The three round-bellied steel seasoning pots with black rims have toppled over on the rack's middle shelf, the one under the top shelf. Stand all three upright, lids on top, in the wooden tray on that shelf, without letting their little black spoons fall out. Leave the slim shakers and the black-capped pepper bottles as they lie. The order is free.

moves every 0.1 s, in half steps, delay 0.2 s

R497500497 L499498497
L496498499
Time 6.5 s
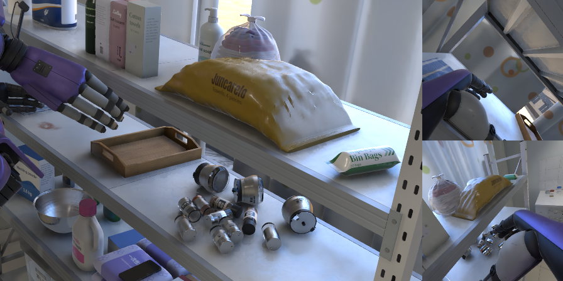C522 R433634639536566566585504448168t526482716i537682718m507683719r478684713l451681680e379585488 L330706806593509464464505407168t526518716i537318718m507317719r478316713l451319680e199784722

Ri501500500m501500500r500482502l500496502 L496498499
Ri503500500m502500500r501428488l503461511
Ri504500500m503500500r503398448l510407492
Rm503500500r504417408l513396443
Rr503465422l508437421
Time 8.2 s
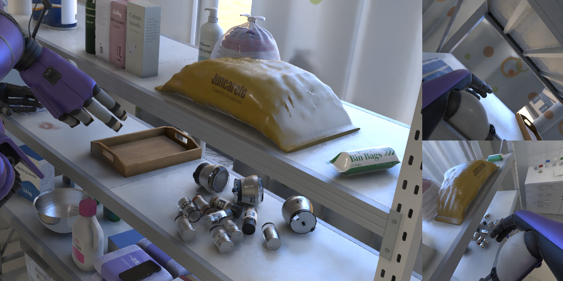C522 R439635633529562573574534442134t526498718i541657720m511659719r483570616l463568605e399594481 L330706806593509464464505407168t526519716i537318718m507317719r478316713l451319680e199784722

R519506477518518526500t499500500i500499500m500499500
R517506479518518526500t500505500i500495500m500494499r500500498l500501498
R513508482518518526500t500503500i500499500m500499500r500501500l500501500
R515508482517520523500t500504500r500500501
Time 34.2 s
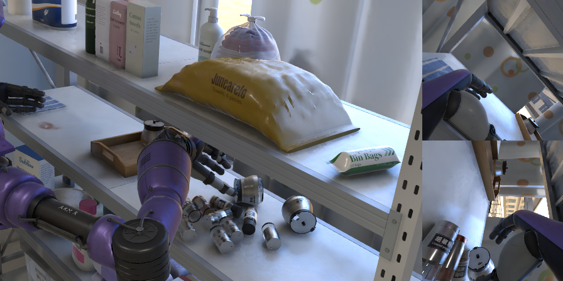C522 R535706677577560521481491598113t527513718i541651719m511651719r482570615l463568604e482670507 L330706806593509464464505407168t526519716i537318718m507317719r478316713l451319680e199783722

R556528510500500506500
R542530507
R530528505e518502530 Le508502524
R520522503
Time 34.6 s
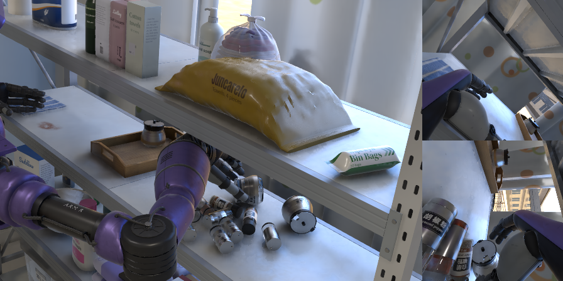C522 R547713680573566518483491598113t527513718i541651719m511651719r482570615l463568604e485670512 L330706806593509464464505407168t526519716i537318718m507317719r478316713l451319680e198783721

R510508502
hold
hold
hold
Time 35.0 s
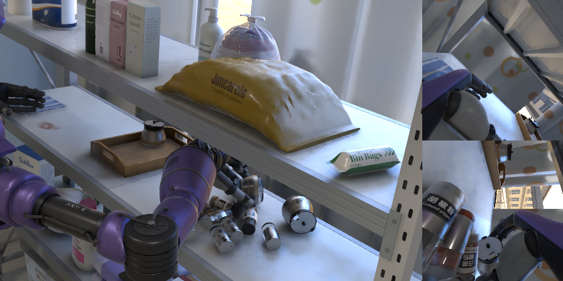C522 R551717682573565519483491598113t527513718i541651719m511651719r482570615l463568604e486670513 L330706806593509464464505407168t526519716i537318718m507317719r478316713l451319680e198784722

Rt500504500i500494500m500496500
Rt500512500i500487500m500488500
Ri500487500m500488500
Rt499511500i500488500m500488500
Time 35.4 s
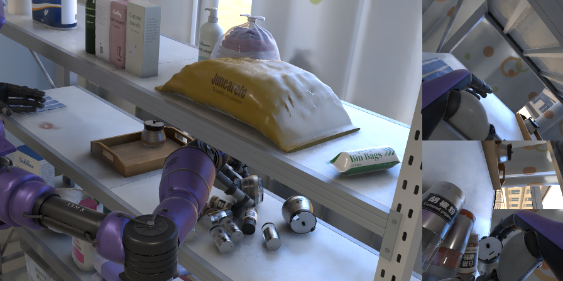C522 R551717682574565519483491598108t527515718i541648719m511649719r482570615l463568604e486670513 L330706806593509464464505407168t526519716i537318718m507317719r478316713l451319680e199784722

Rt499509500i500488500m500488500
Rt500497500i500489500m500494500
Ri500489501m500501500
Rt500506499i500502500m500498499r500500499
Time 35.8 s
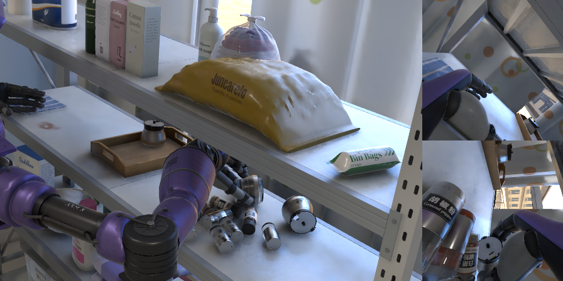C522 R551717682574565519483491598082t526525718i541631719m511636720r482570615l463568604e486670513 L330706806593509464464505407168t526519716i537318718m507317719r478316713l451319680e199784722

Rt501520498i500501499m500494498r500501495l500501496
Rt502529497i499496498m500488497r500500495l501501495
Rt501525497i499490498m500487497r500500495
Rt501525497i499488499m500484497r500501495l501501496
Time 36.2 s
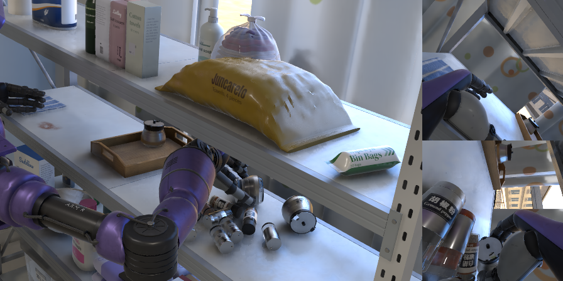C522 R551717682574565519483491598080t527527717i541630719m511636719r482571612l462569601e486670513 L330706806593509464464505407168t526519716i537318718m507317719r478316713l451319680e199784722

Rr500501495l501501496
Rr500501495l501501496
Rt501526496i499489498r500501495l500501496
R499494497
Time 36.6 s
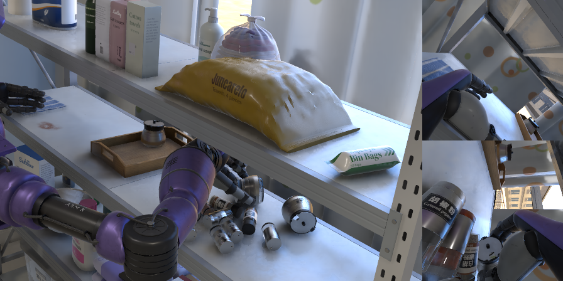C522 R551717682574565519483491598079t527527718i542629720m511635719r483571606l463570596e486670513 L330706806593509464464505407168t526519716i537318718m507317719r478316713l451319680e199784722

R496476499502500501500r500501495l500501496
R492456503506502502500
R482456514515504510500r499502497l500502497
R473470526525504518500
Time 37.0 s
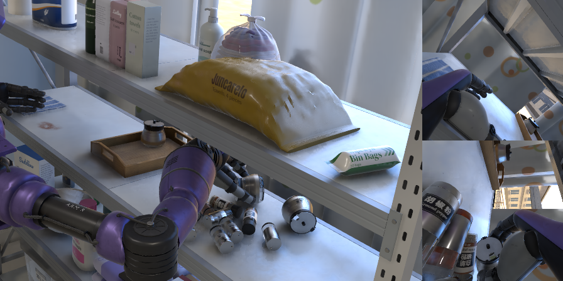C522 R551714682573565520483489598079t527527718i542628719m511635720r483572601l462572591e486670513 L330706806593509464464505407168t526519716i537318718m507317719r478316713l451319680e199784722

R474482529528506521500r499503498
R476486525526506523500
R474486522525504524500
R474484522524504526500
